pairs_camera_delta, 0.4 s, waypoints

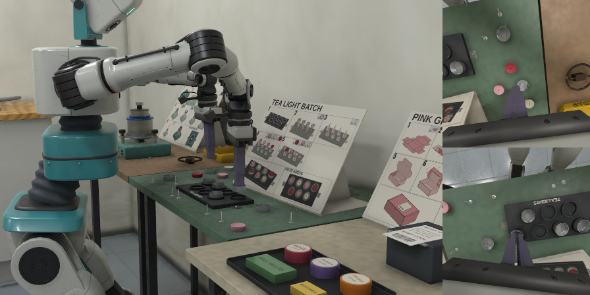R 50 101 1636, 0 99 17, -17 -17 97, 6. L -35 25 1990, 6 98 20, -42 -15 89, 0. Base. Camera 1242, -1 -98 -18

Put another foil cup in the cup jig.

R: position x=-3 y=-2 z=+10 rotation rx=+0.3 ry=-0.2 rz=-0.2 grip=+3 | L: position x=+0 y=+29 z=+28 rotation rx=-1.1 ry=-0.5 rz=+3.0 grip=+1 | base forward=+0 left=+0 turn_left=+0.0
